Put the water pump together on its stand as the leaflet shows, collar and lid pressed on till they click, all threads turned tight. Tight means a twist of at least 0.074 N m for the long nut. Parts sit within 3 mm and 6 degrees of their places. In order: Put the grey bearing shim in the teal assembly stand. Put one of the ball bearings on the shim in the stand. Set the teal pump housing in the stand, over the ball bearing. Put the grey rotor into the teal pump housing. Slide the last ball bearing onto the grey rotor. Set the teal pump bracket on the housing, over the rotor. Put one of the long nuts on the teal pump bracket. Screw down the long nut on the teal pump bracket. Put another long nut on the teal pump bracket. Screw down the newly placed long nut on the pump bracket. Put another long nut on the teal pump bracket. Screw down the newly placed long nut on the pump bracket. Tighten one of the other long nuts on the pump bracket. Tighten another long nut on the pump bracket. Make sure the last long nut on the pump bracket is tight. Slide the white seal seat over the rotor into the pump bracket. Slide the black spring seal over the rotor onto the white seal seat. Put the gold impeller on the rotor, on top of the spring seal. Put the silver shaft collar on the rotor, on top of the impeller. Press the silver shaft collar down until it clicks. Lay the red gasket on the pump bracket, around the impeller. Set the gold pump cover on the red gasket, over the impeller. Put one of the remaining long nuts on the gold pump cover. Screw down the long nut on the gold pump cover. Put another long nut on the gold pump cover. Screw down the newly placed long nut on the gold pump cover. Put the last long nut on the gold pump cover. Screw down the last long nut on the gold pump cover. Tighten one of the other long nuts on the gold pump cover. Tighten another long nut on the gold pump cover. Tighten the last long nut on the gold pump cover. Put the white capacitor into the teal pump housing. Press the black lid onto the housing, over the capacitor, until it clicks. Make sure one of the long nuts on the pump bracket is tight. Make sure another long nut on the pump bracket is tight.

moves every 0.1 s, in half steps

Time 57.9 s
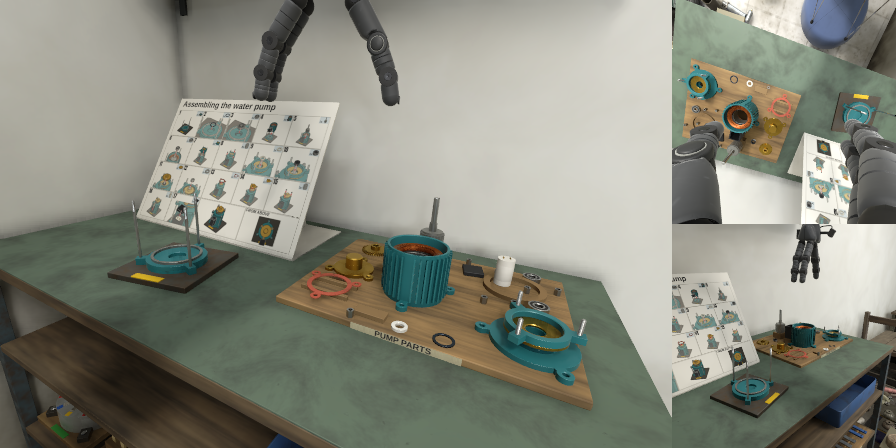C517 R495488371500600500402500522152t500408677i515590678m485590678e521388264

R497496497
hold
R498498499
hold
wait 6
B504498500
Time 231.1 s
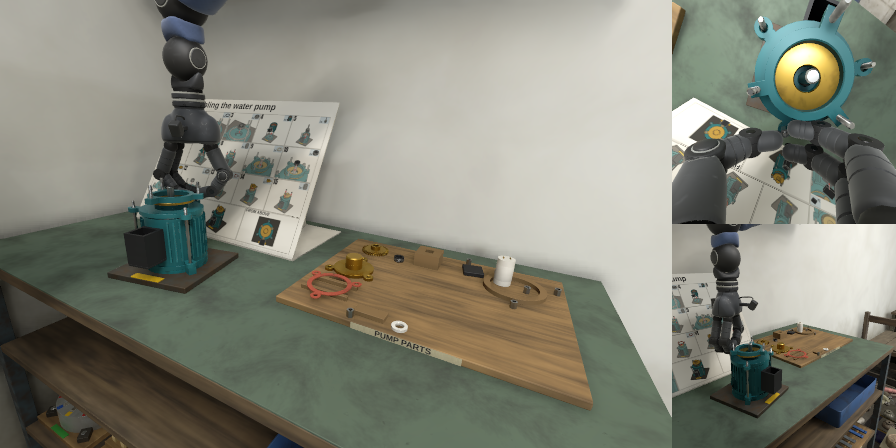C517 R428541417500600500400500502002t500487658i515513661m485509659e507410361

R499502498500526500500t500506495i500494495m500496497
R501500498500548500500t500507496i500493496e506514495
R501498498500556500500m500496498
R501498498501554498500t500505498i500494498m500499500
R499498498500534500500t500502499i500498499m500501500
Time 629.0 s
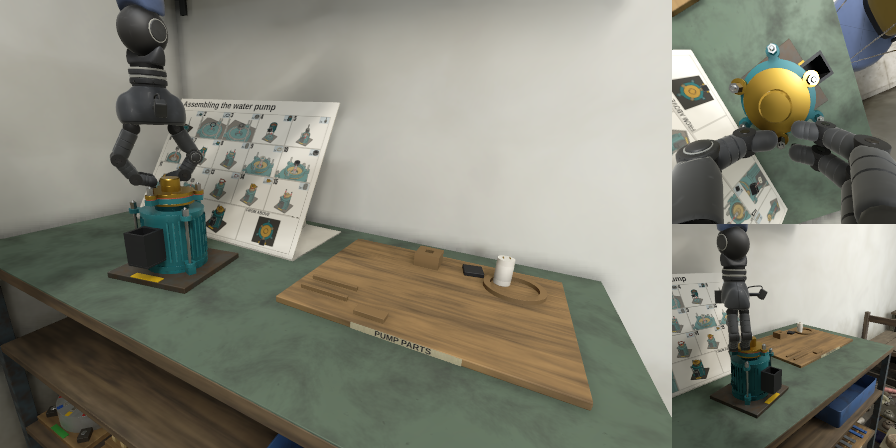C517 R416532407500600501417500444013t500481658i515517660m485517660e502402364

hold
Rt500500501
hold
hold
R499498498
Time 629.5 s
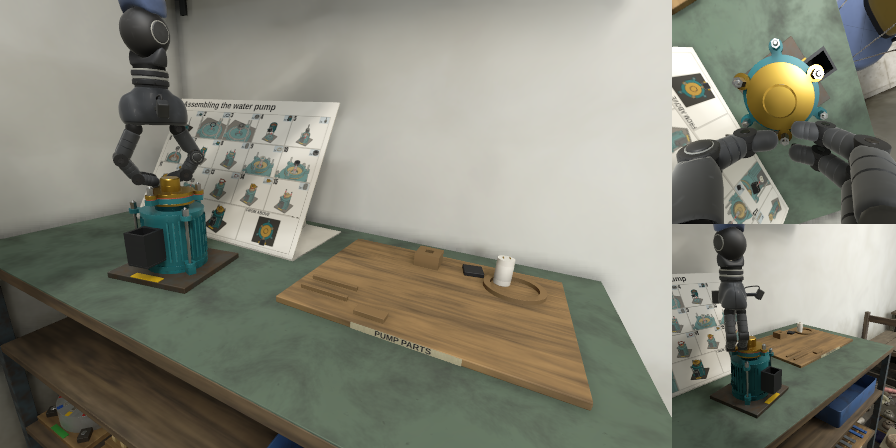C517 R416532408500600500417500444013t500481659i515517660m485517660e502402364

R494498500500478500500t500501499i500499500
R486496506500440500500t500504498i500497499m500498499e480480511
R484496506500412500500t500501499i500499500m500499500e475468513
R488496499500402500500t500504499i500497499m500497499
R494500492500418500500t500503501i500496501m500496501
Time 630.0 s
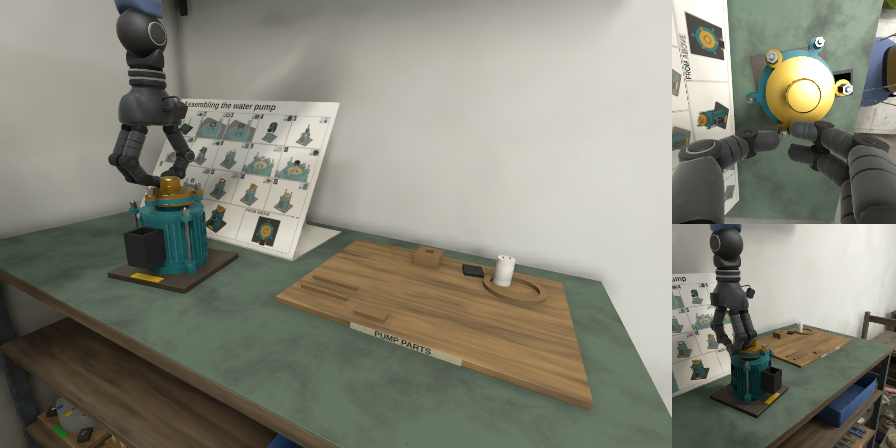C517 R413533409500600500461500408009t500484657i515515659m485515659e498396366

R499494498500458500500t500498501
Rt500497501i500496501m500496501
R498500499500502500500i500495500m500495500
R498498501502522501500i500499500m500495500
R497498503502560501500t500503499i500498498m500499499
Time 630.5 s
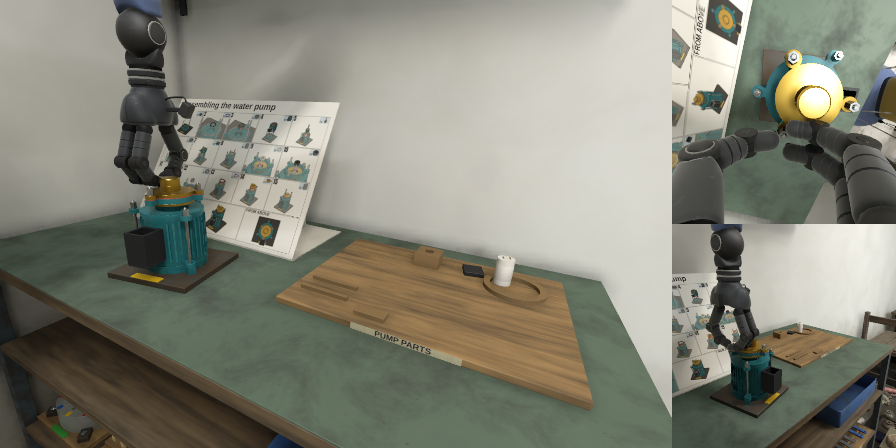C517 R413532409500600500473500404005t500483659i515511661m485509660e498395366

R499498504500588500500t500506497i500495497m500498498
R501498504500598500500t500509496i500493496m500496497
R501498504501600498500t500506497e505528497
R501498502501598498500t500507496i500491495m500496498
R501498502500598500500t500507497i500490495
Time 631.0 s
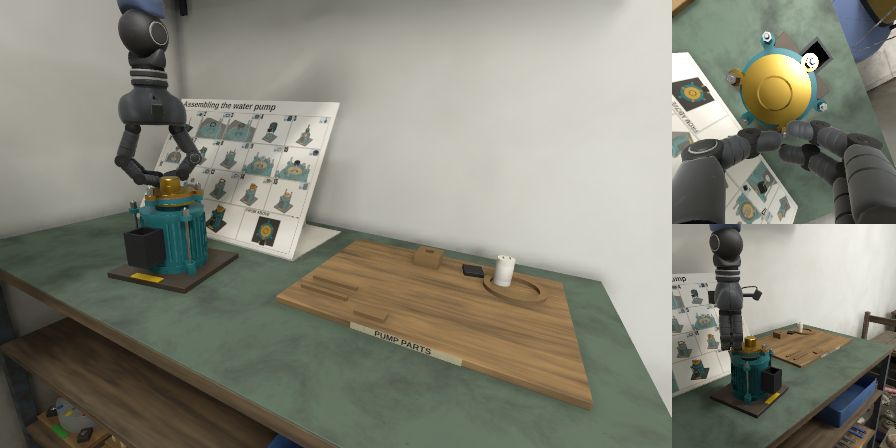C517 R414533410500600500408500460000t500486658i515512661m485504657e501404364

R504498501500600500500e513532491
R502498501500580500500t500504498i500494497
R499498502500540500500t500500499i500499499m500501500
R498498501t500498500i500501500m500503501
R498496501501498498500t500497500i500503500m500504501
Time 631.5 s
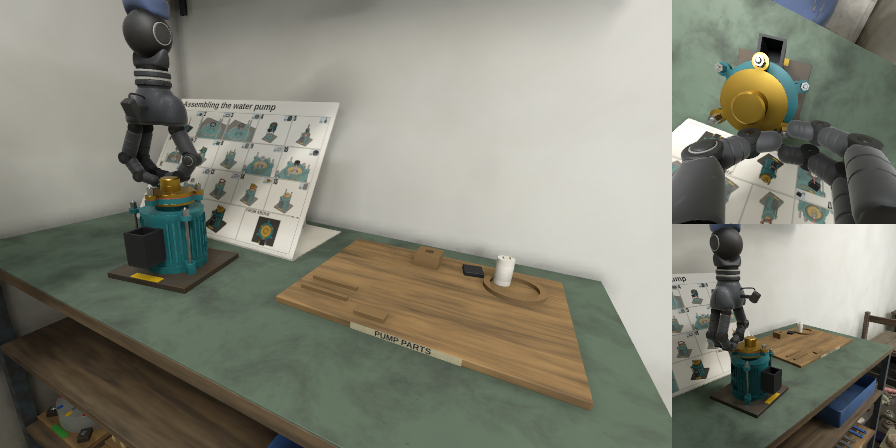C517 R415532410500600500401500514000t500486658i515513661m485504657e503409363

R496494499501478498500t500497500i500503500
R493496496500442500500t500499500m500502500
R491496495500414500500m500505500e489474507
R491496495500404500500i500500499m500506501
R491496495500402500500m500506502e487470509
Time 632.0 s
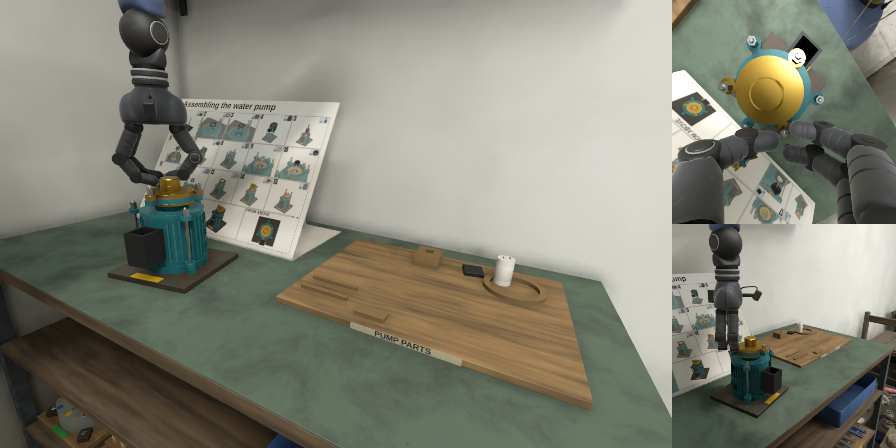C517 R414532410500600500409500459007t500484658i515515661m485511658e501403364

R493498494500402500500m500504502e488470507
R493498494500400500500t500500501e488468507
R494498492500400500500e490468505
R496496493500420500500t500505501i500495500m500496501
R497498497500460500500t500505500
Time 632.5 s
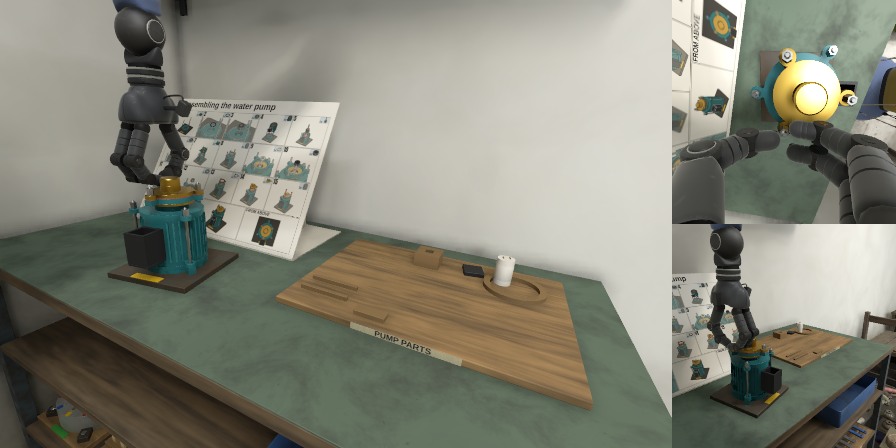C517 R413532409500600500474500403006t500485659i515514660m485514660e497394366

R499504498500492500500t500505500i500495500m500495500
Rt500500499i500499500m500498500
R498500499500522500500t500502498i500497498m500499499
R499500502500560500500t500505496i500494496m500497497
R501498502500588500500t500508496i500493496m500495497
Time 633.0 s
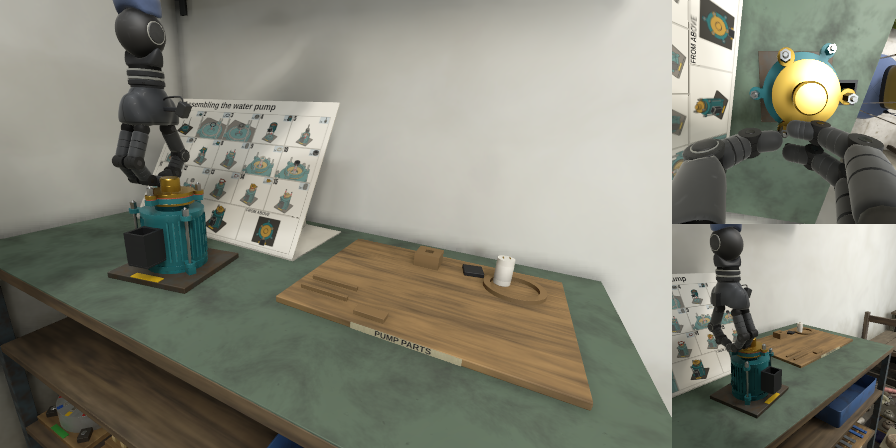C517 R413533409500600500459500409001t500487658i515512660m485509659e498397366

R503498503500598500500e514532494
R504498501500598500500t500508496i500491496m500497499
R502498501501600498500
R502498499501598498500i500490495e513534491
R502498499500598500500m500499500
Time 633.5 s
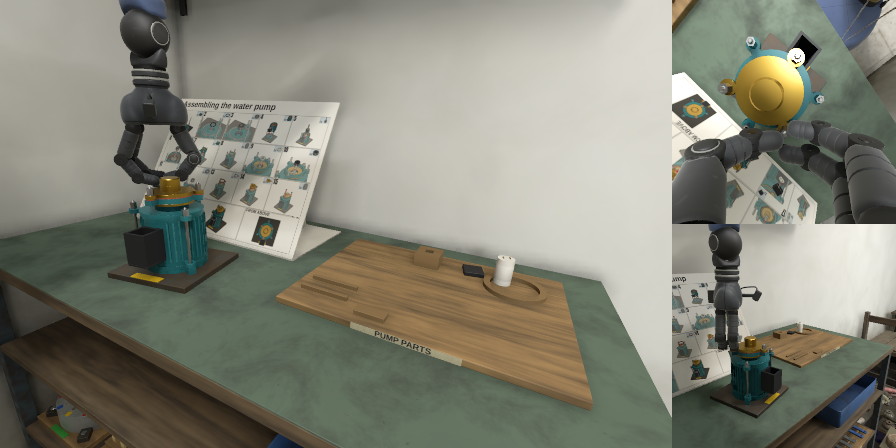C517 R415532410500600500403500478000t500488659i515513661m485504657e502405364

R502500499500580500500t500504498i500494497
R499498498500540500500t500501500i500499500m500501500
R496498499t500498500i500501500m500502500
R496496499501498498500t500497500i500503500m500504500
Rt500496500i500504500m500504500
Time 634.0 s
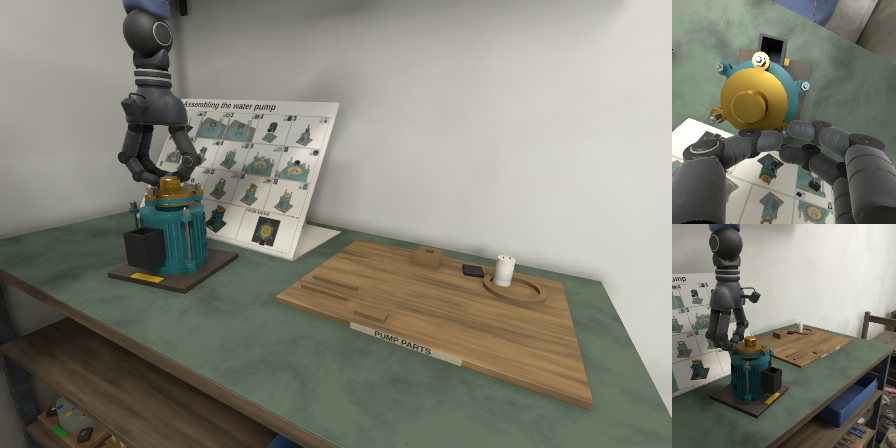C517 R415532410500600500401500513001t500486659i515514661m485506657e503409363

hold
Ri500500499m500505501
Rm500505502
Rm500505503
R496496499500480500500e500490500
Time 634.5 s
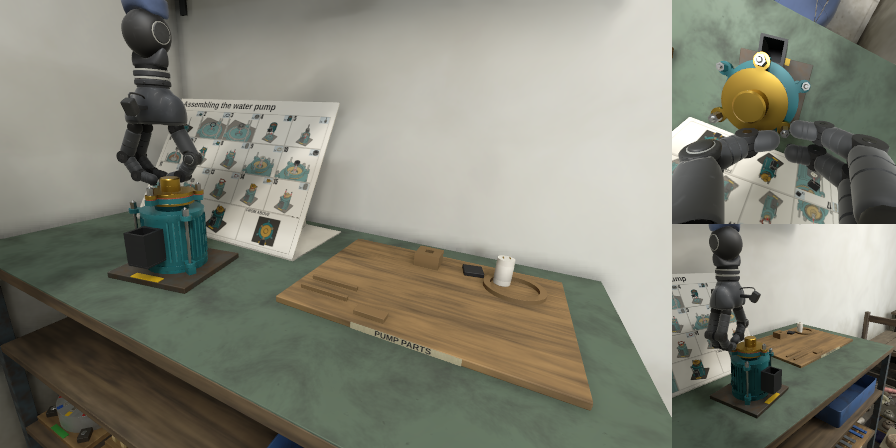C517 R416532410500600500401500513008t500483659i515516660m485513659e503409363

R492496498500442500500m500502501
R490496497500414500500
R491498495500402500500m500501500e489472507
R493496496500402500500e487466509
R493496494500402500500e490470505
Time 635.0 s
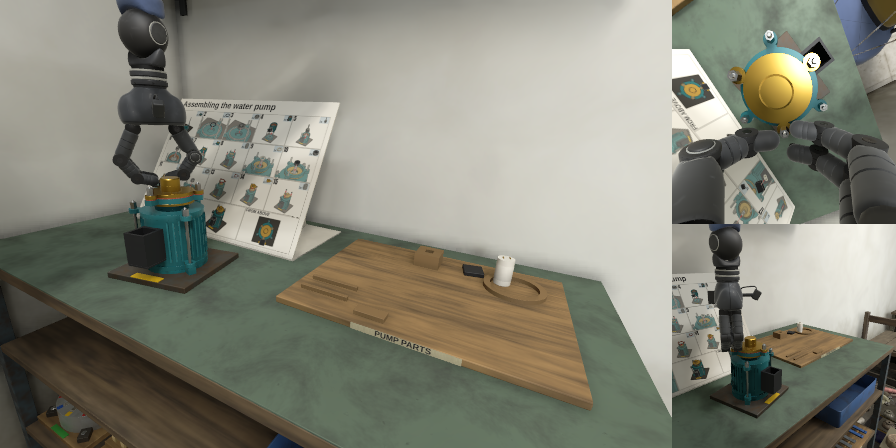C517 R414532410500600500419500442009t500483659i515516660m485515660e500402365

R493494494500402500500e488468507
R495500490500402500500e490476505
R495494496500422500500t500505500i500495500m500495500e493474504
R495506494500460500500
R499502496500490500500t500505500i500495500m500495500
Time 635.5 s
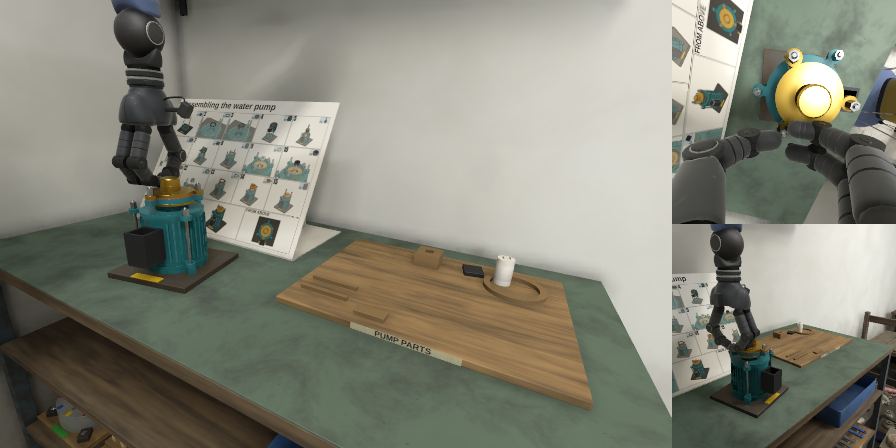C517 R413533409500600500478500402003t500486659i515513660m485511660e497395366

R500494500500502500500t500499500i500501500m500495500
R498498499500522500500t500502498i500497498m500499499
R498498501500560500500t500505496i500494496m500498498
R501498504500588500500t500508495i500492496m500497497e514534494
R501498504500596500500
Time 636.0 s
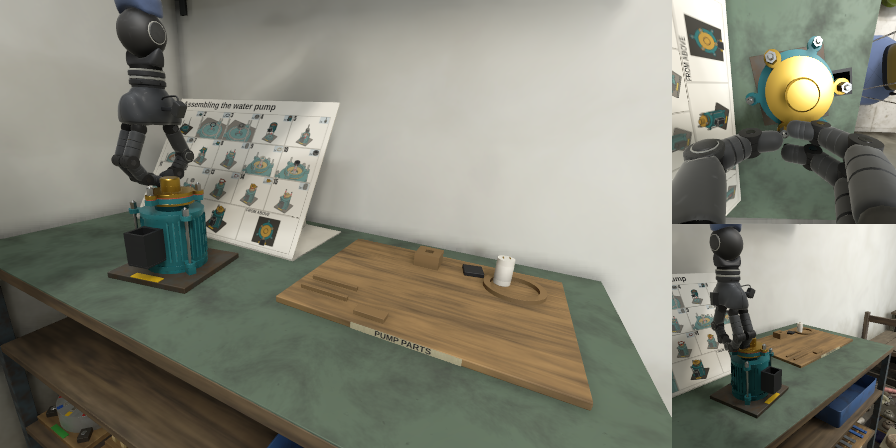C517 R414532410500600500443500418000t500487658i515513660m485507658e499399365

R501498502500598500500i500491496m500497499e512532493
R502498501500598500500t500507496
R502498501501598498500i500490495m500498500
R502498499501598498500e511534493
R501498498500580500500t500504498i500494497
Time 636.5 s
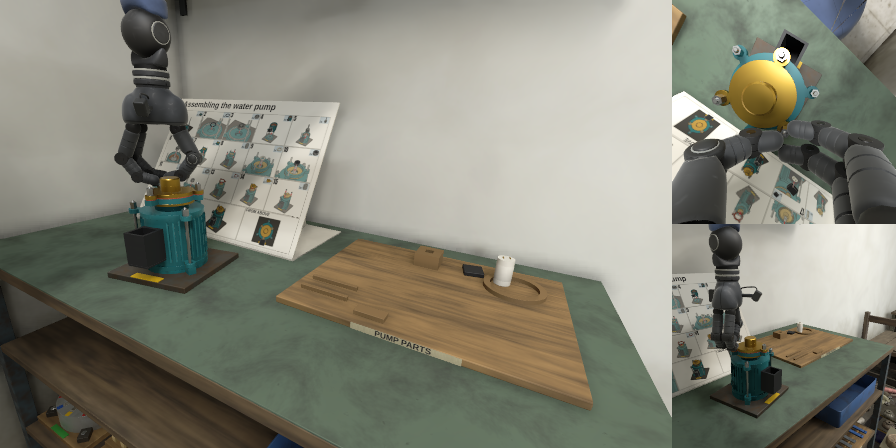C517 R415532410500600500400500496000t500488658i515513661m485504657e503407363

R499498498500540500500t500501500i500499500m500501500
Rt500499500i500501500m500502500
R496498499t500497500i500503500m500504500
R494496498500480500500t500496499i500504499m500505500
R492496498500442500500e492480506
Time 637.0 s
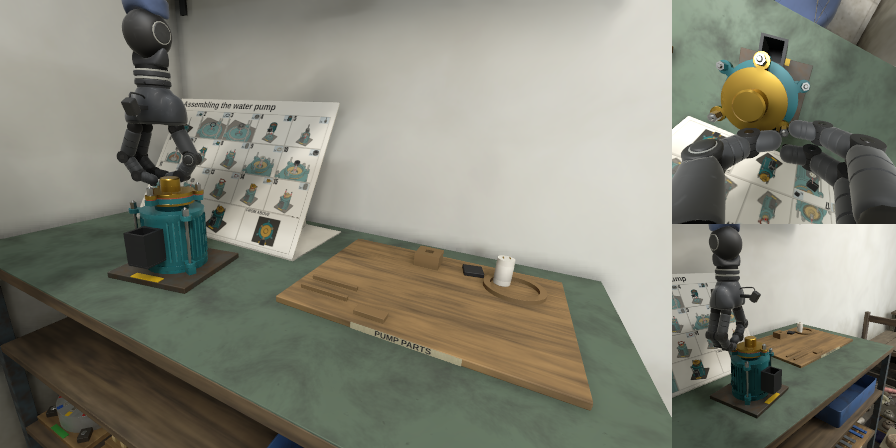C517 R415532410500600500400500508004t500485659i515515661m485507657e503408363

R492496498502414501500t500499500i500501500m500505501e489474507
R492496498500404500500i500499500m500505502e489472507
R493496496500402500500m500505502e487468509
R492500491500400500500m500503502
R493492496502400501500m500502501
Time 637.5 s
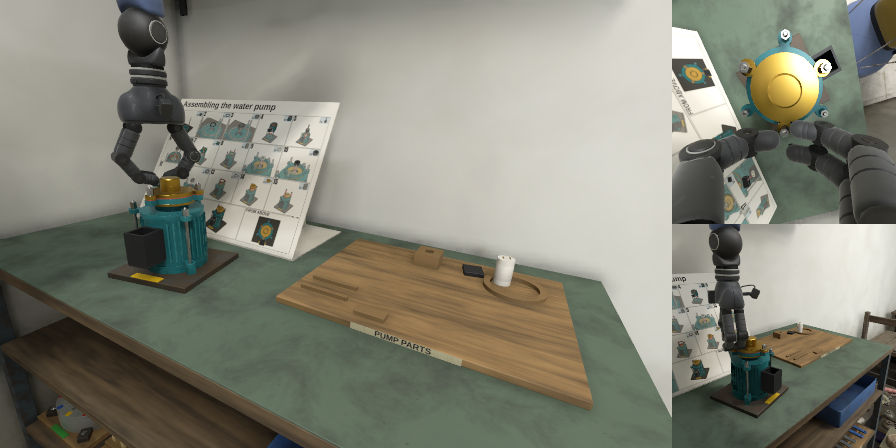C517 R414532410500600500430500428009t500483659i515516660m485514659e500399365

R495500490500400500500e486476506
R496496493500420500500t500505500i500495500m500496501e486474506
R497498495500460500500
R499500498t500505500i500494500m500495500
R498502499500502500500t500499500i500499500m500498500
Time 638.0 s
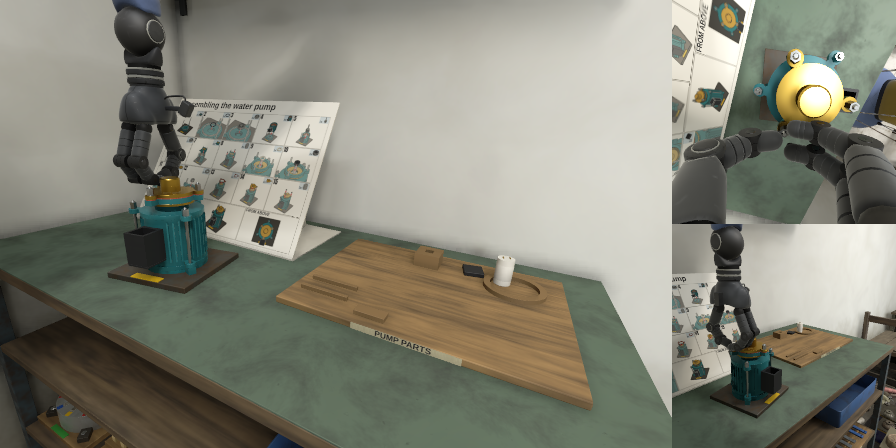C517 R413532409500600500479500402002t500487659i515512661m485510660e497394366

R500500500500522500500t500502498i500497498m500498499
R499500502500560500500t500505496i500495496m500497497
R501500504500588500500t500508495i500493495m500495496
R501498504500596500500i500493496e512532495
R501498502501598498500i500491496m500497499
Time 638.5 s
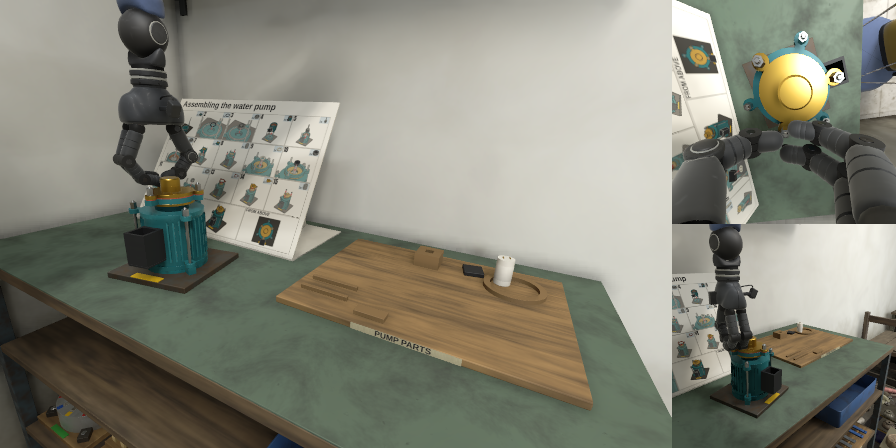C517 R414532410500600500430500429000t500488658i515514660m485506657e500400365

R499498502501598498500t500507496
R498498501502578501500t500504498i500495498m500500501
R495498503502540501500t500500501i500500499m500501500
Rt500498500i500502500m500502500
R493496504t500497500i500504500m500504500
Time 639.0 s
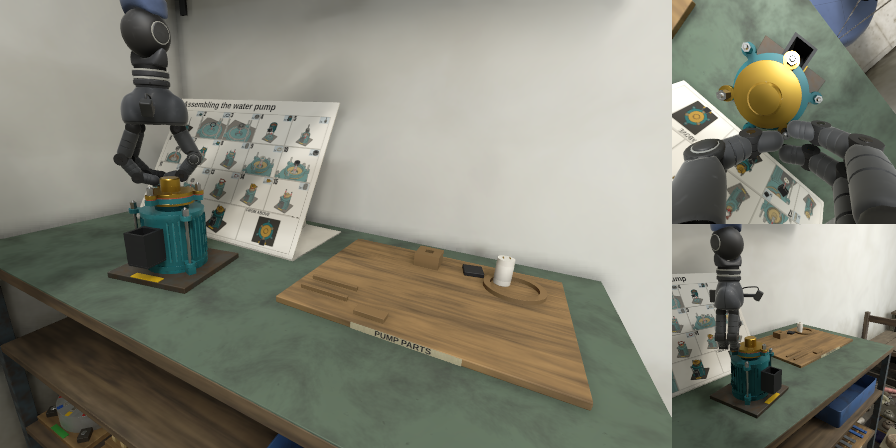C517 R415532410500600500403500475000t500488658i515513660m485505657e502406364

R493494504500498500500t500497500i500504500
hold
R499496498i500500501m500503500
Ri500499500m500505501
Rm500505502
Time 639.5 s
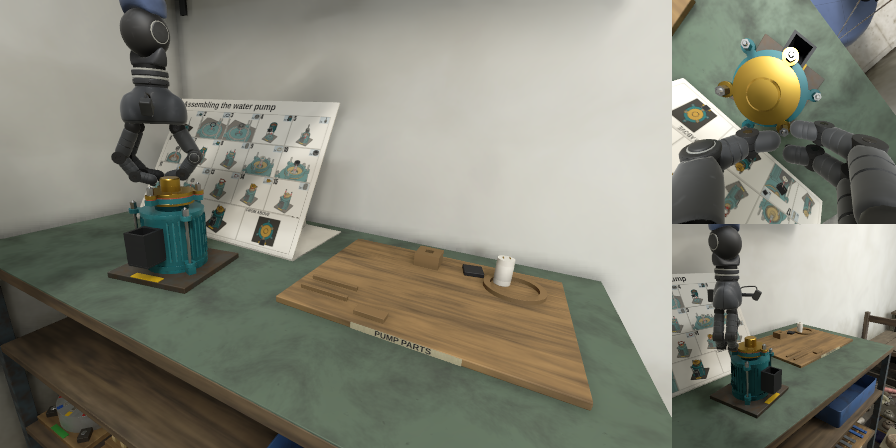C517 R415532410500600500403500474006t500484658i515516661m485510657e502406364

Rm500504502
R496498499500496500500m500502502
R494498498500462500500e494484505
R495498496500424500500m500501501
R493496494500406500500
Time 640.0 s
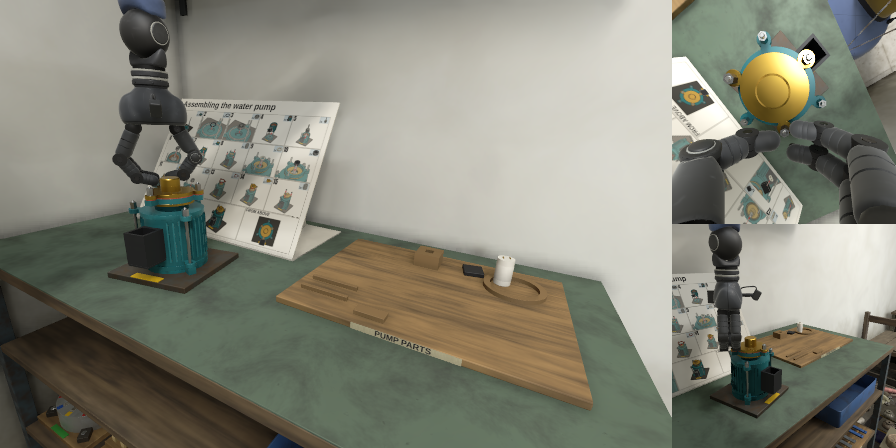C517 R414532410500600500414500448008t500484658i515516660m485514660e501403365

R493494494500404500500e488470507
R495500494500432500500e488478507
R496498499500470500500
hold
hold
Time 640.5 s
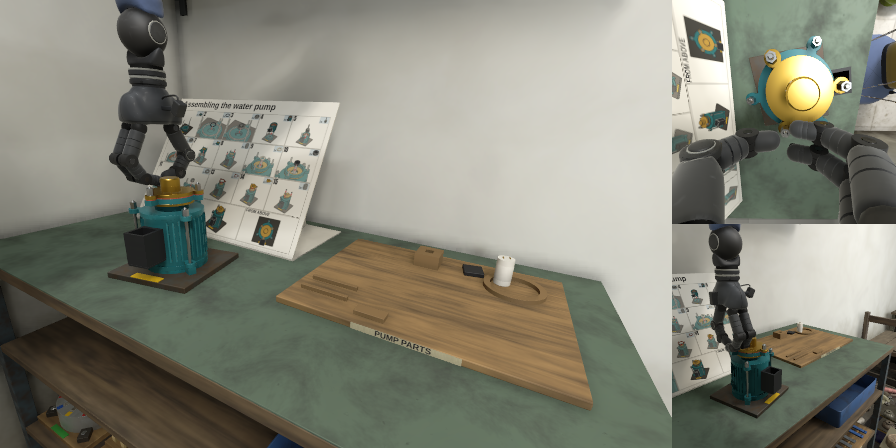C517 R413532410500600500450500414008t500484658i515515660m485515660e499398366

hold
hold
hold
hold
R495498496502490501500
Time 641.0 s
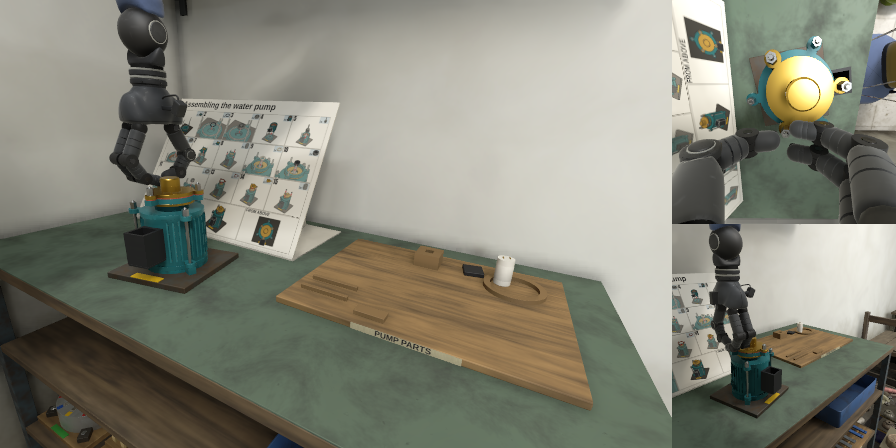C517 R414532410500600500449500414008t500484658i515515660m485515660e499398366

R495500496502482501500t500504501i500495500m500496500
R497500497500488500500m500495500
Rt500504500i500495500m500495500
Rt500499500i500500499m500495500
Rt500503497i500496497m500498498
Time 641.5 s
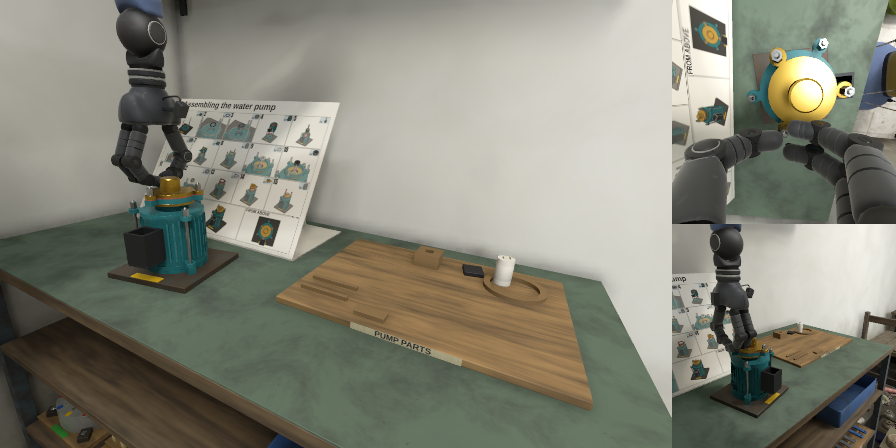C517 R413532409500600500457500410001t500487659i515513661m485509660e499397366

Rt500511493i500489494m500493495
Rt500518487i500483490m500488491
Rt500519486i500481489m500488492
R497498497501502498500t500520486i500479488m500491495
R497498497501520498500
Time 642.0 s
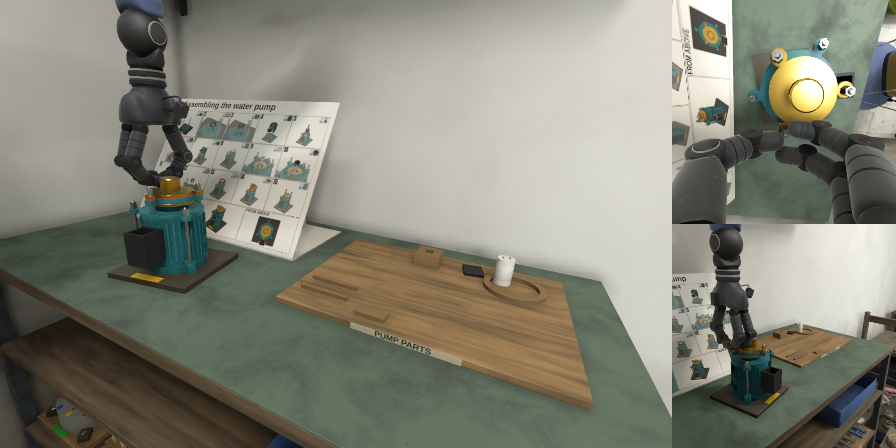C517 R413532410500600500456500410000t500488658i515514661m485501655e498397366

R498498499500542500500t500520486i500478488
R498498499500552500500t500521485m500492495
R498498499500552500500
R498500499500552500500
R499500498500550500500i500477486
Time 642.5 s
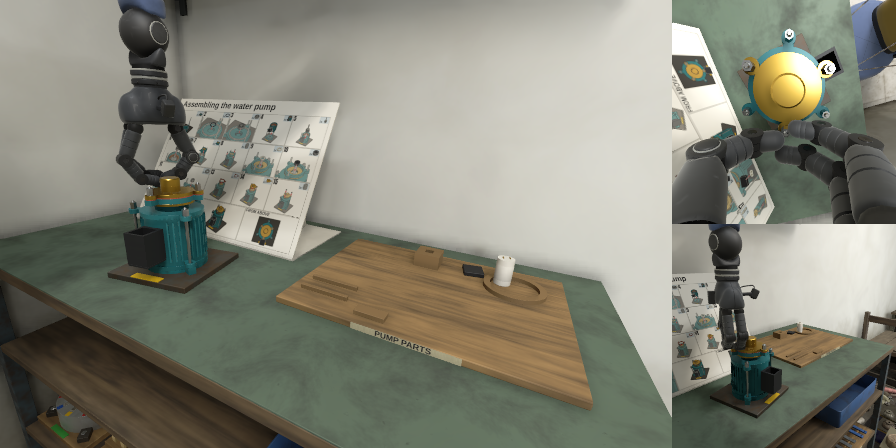C517 R414532410500600500422500437000t500489659i515514662m485500656e500402365

R499500498500532500500e502508499
R497500497t500516489i500482490m500494496
R495500496502500499500t500506497i500493497m500498499
Rt500499500i500501500m500501500
R495498496500498500500t500498500i500502500m500502500
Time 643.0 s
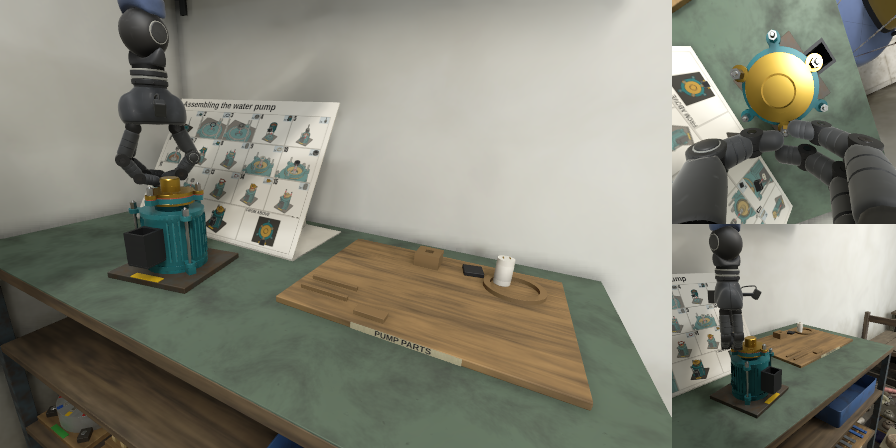C517 R414532410500600501415500447000t500488659i515513662m485501656e501402365

R497496497500494500500t500497500i500504500m500504500
R497496497500478500500t500496500i500505500m500505500
R497496497500466500500t500496499i500502499m500510502
R497496497500476500500t500498499i500499499m500509503
Rm500507503
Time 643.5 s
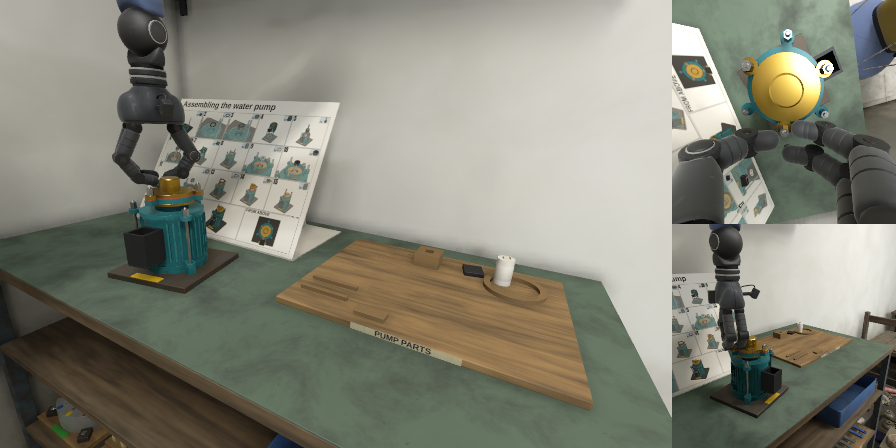C517 R414532410500600500425500433007t500483659i515517661m485509657e500401365

Ri500498499m500504502
hold
R498498499500502500500t500501500m500502501
R498500499500518500500
R500502500500534500500t500504500i500496500m500497501
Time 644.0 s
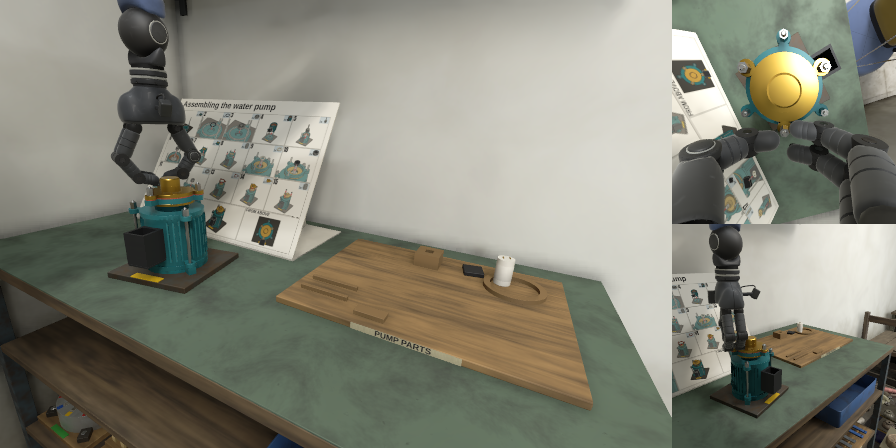C517 R414532410500600500420500440009t500484658i515515660m485515660e501402365

R500502500501526498500t500505500i500495500m500496500
R500500500501510498500i500495500m500495500
Rt500499500i500500499m500495500
Rt500502498i500496498m500498499
Rt500510493i500490494m500493495
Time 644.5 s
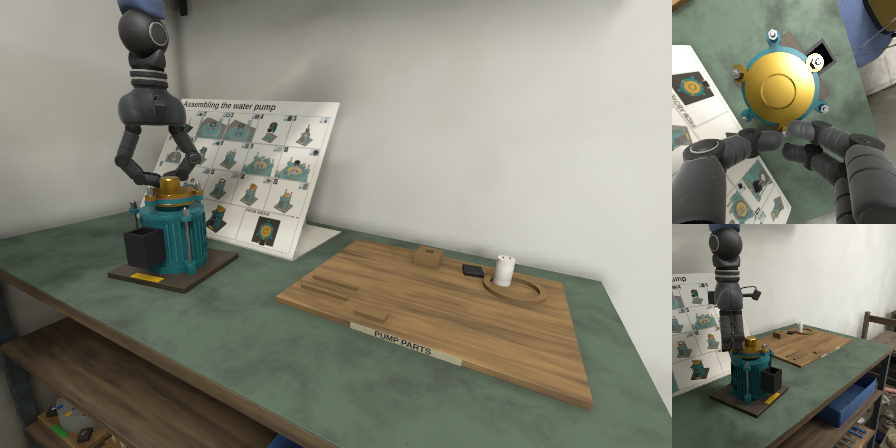C517 R414533410500600500416500446001t500487658i515513660m485508659e501403365

Rt500517489i500484491m500488492
Rm500490494
R496498499500504500500t500513492i500484492m500496498
R498498499500526500500t500510494i500487494m500500501
R500498500500550500500
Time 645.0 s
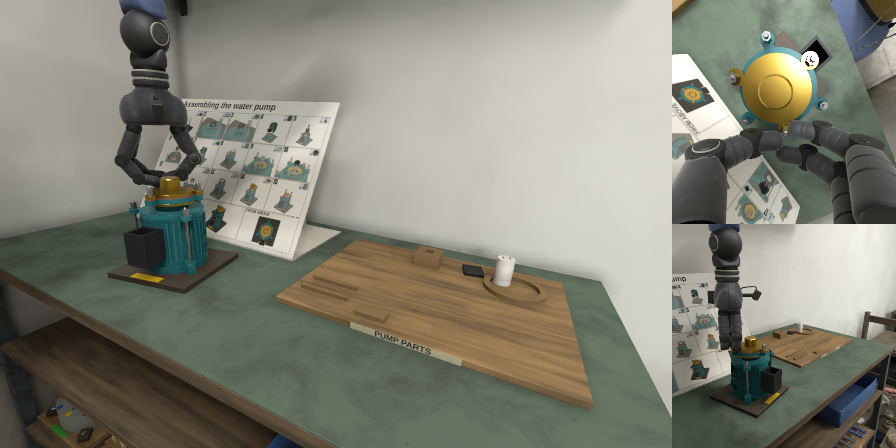C517 R415533410500600500409500458000t500488658i515514661m485502656e501404364

R500498500500562500500t500511492i500485492m500499499e508516494
R501498498500564500500t500513491i500483491m500497498
R501498496501562498500t500515490i500482490m500495497
R501498496500558500500t500517488i500481489m500494496
R500498494500534500500t500518487i500479488m500492495
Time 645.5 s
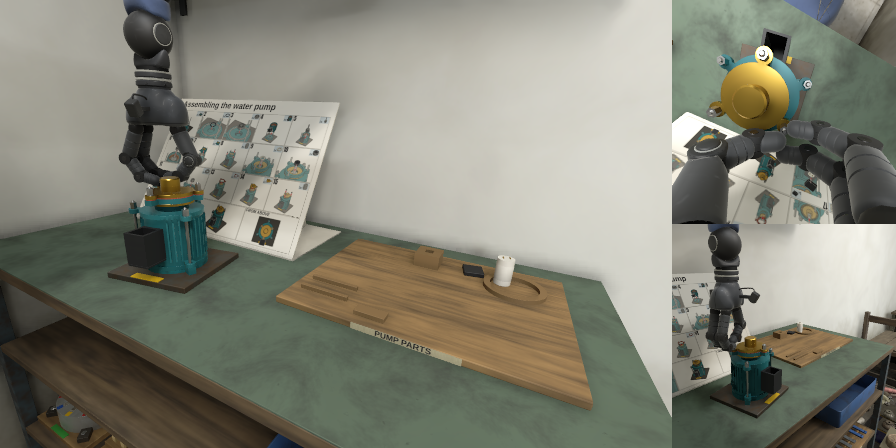C517 R416533411500600500401500512000t500492657i515512661m485502656e503409363

R498498491t500513491i500485491m500494496
Rt500503498i500495498m500498499
R497496491500496500500t500497501i500501500m500501500
R497496491500494500500t500496501i500503500m500502500
R496494493500488500500t500495500i500504500m500503500
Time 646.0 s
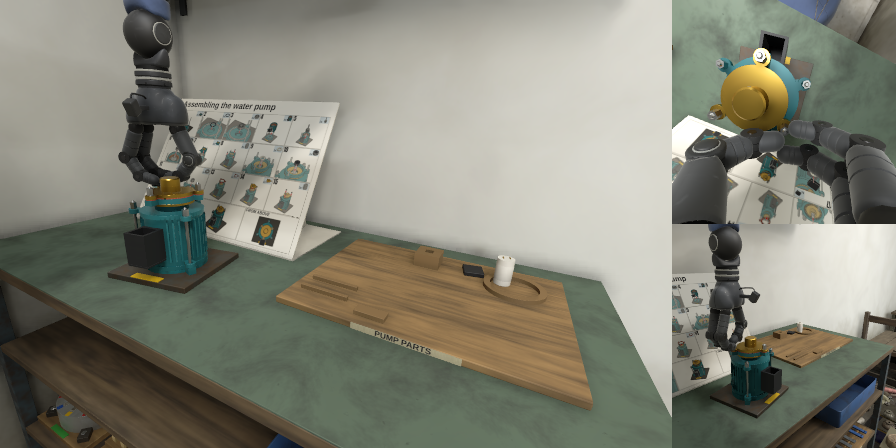C517 R416532411500600500401500511000t500488658i515515661m485503656e503409363

R493496494500454500500t500495500i500504500m500505500e494484505
R490496497500418500500t500496500e489472509
R490498497500402500500t500498500i500500499m500506501e486470511
R490498497500398500500i500498499m500506502e487472509
R492494498500398500500m500506503e488470507
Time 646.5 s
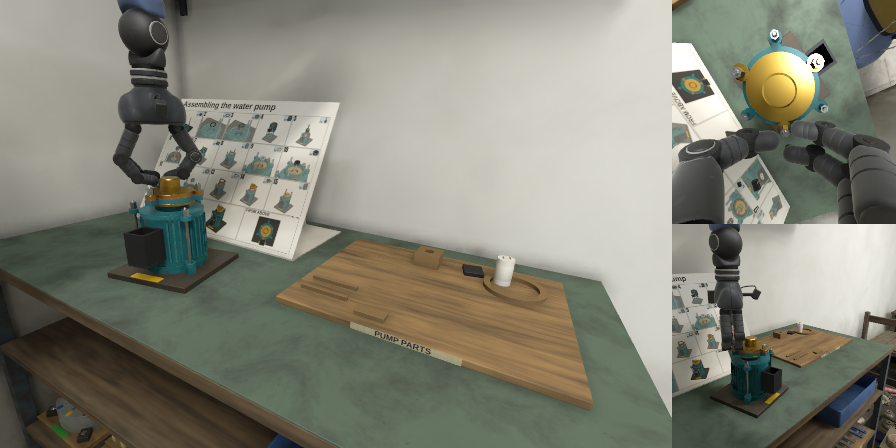C517 R414532410500600500422500437007t500484658i515517661m485511657e501402365

R493496494500400500500t500500501m500504503e488472507
R496498493500430500500i500499500m500503502e493482504
hold
R497504495500494500500
hold
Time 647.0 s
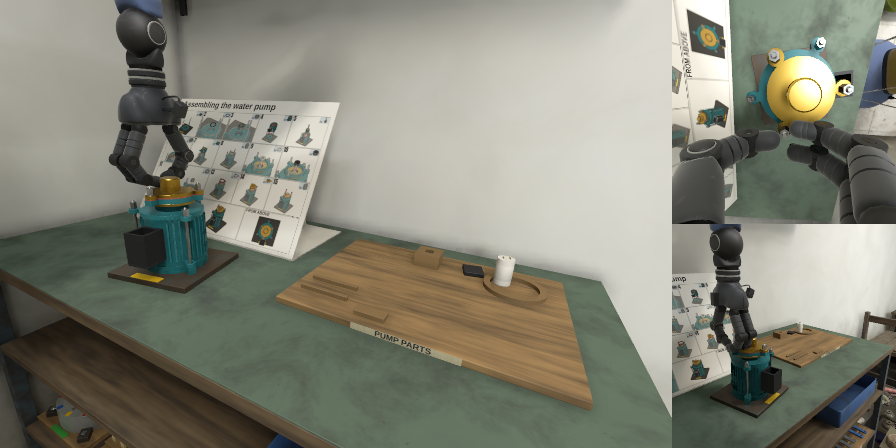C517 R413532409500600500454500411008t500484659i515516660m485515660e499397366

hold
hold
R498496499500528500500
R500494500500554500500
R502496501500562500500
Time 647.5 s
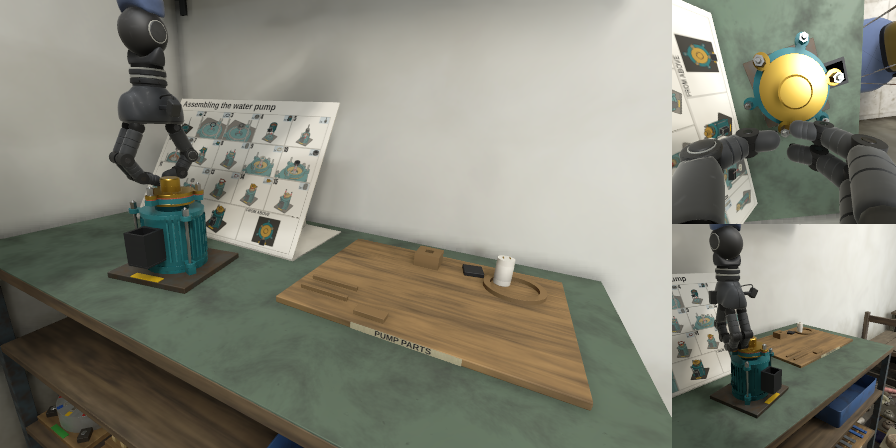C517 R414532410500600500433500426008t500484659i515516660m485515660e500399365

R500498500501558498500
R498500499501536498500
R498498499500512500500e500502500
hold
hold
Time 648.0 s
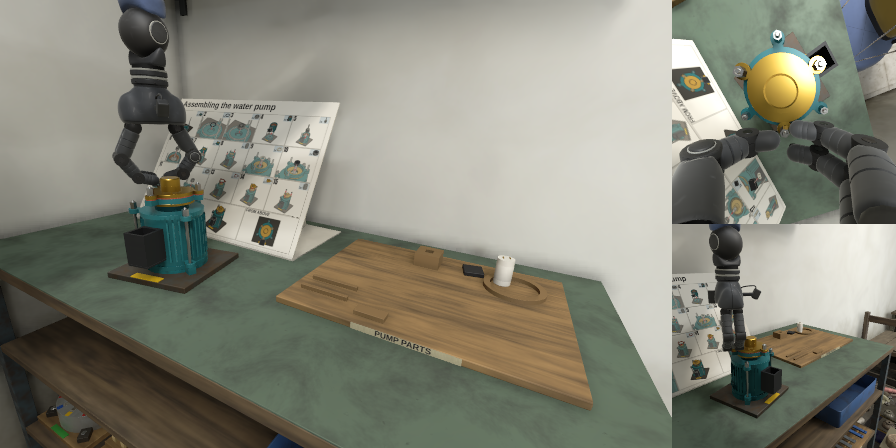C517 R414532410500600500418500442008t500484659i515516660m485515660e501402364

R498498499500506500500
R498500499500510500500t500504500i500495500m500496501
Rt500505500
R498498499501502498500t500505500i500494500m500495500
Rt500499500i500500499m500494500
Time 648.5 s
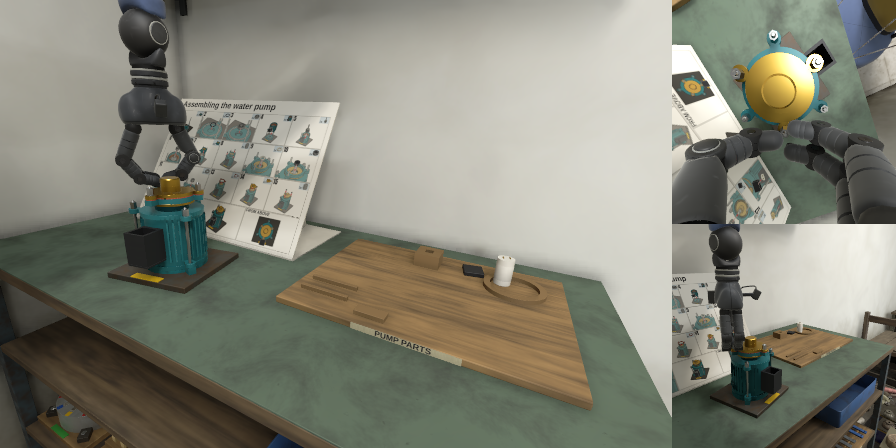C517 R414532410500600500416500446001t500488659i515513662m485510660e501402365

Rt500506495i500492495m500495496
Rt500514490i500486491m500490493
R499498498500504500500t500516489i500484491m500490493
R499498498500526500500t500513491i500485492m500495497
R501498498500550500500t500514491i500483492m500496499
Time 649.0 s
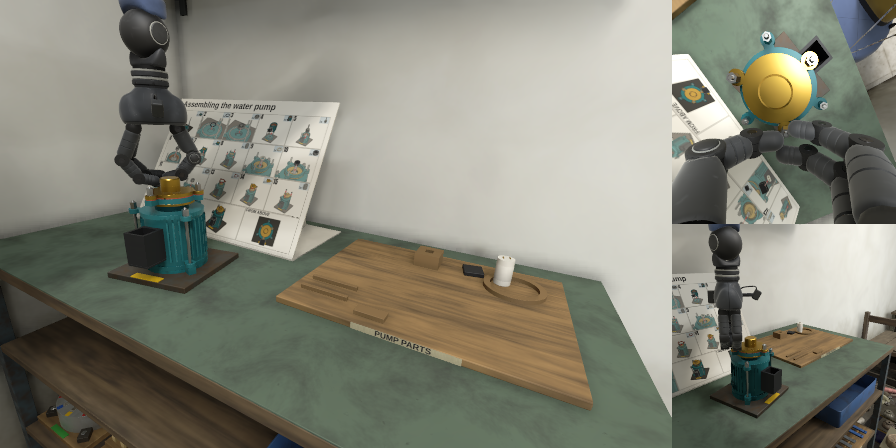C517 R415532410500600500409500458000t500488658i515514661m485502655e501403364

R501498498500560500500t500516489i500482490m500495498
R501498498500558500500t500518487i500480488m500493496e508518494
R499498498500536500500t500520486i500478487m500492495
Rt500515489i500483490m500494496
R495498496t500505497i500494497m500498499
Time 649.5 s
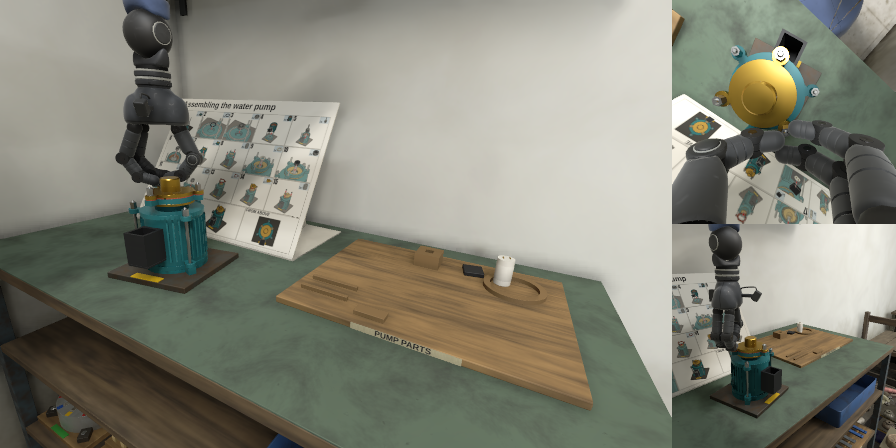C517 R415532411500600500401500489000t500489659i515514662m485501656e503407363

R495498496500498500500t500499500i500501500m500501500
R495496496500496500500t500497500i500502500m500503500
R495494496500488500500t500496500i500504500m500504500
R493494496500454500500t500495500i500505500m500505500
R493496496500424500500t500497500i500502500m500505501
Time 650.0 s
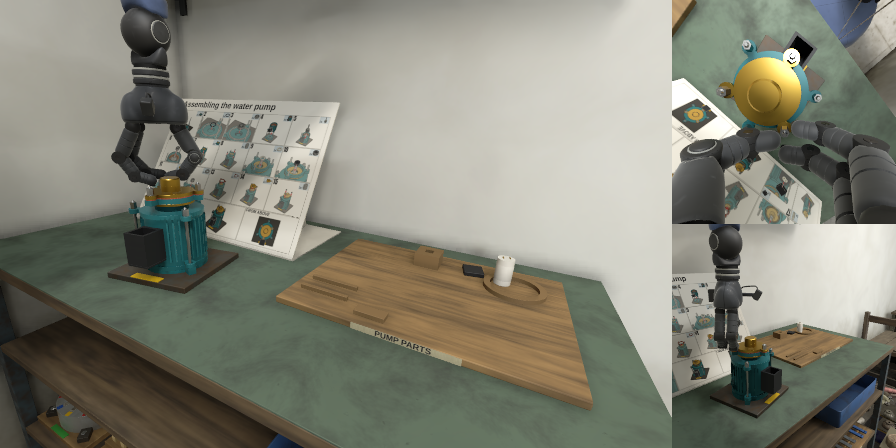C517 R415532410500600500406500466005t500484659i515518662m485505656e502405363

R494498498500440500500i500498499m500508502e492480506
R496498499m500507503
Rm500506503
hold
Ri500499499m500502501
R499498498502500499500
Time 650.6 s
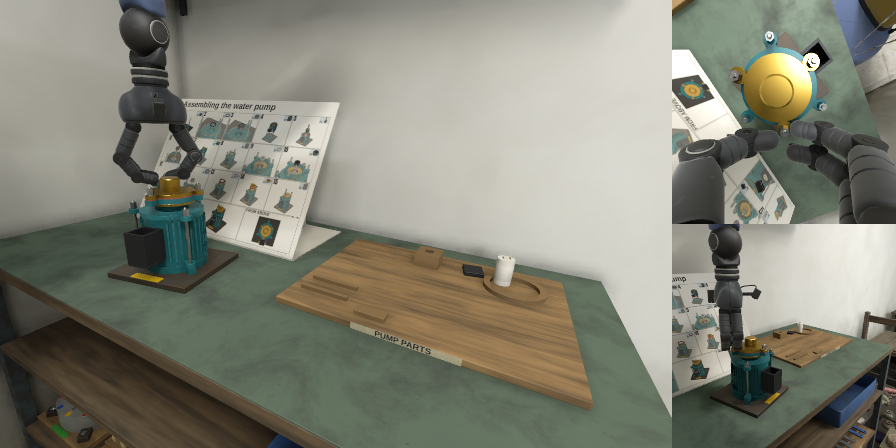C517 R414532410500600500414500450009t500483659i515516661m485514660e501402364

R499498498502506499500
R498500499500518500500
R500502500500522500500t500505500i500495500m500496500
R501502498500514500500
Rt500505500i500495500m500495500
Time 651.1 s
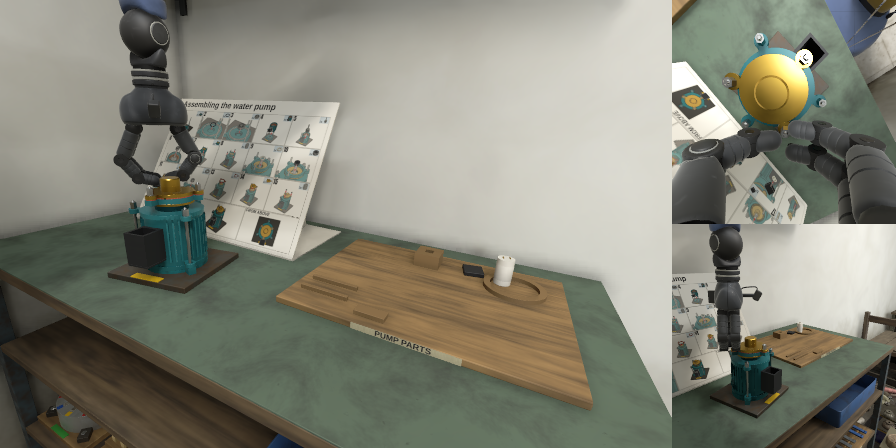C517 R415533410500600500408500460003t500487659i515513661m485512660e502404364

Rt500501500i500501499m500495500
Rt500502498i500497498m500499499
R496498499t500510493i500490494m500494495
Rt500516488i500484491m500489492
Rt500514490i500486492m500492495
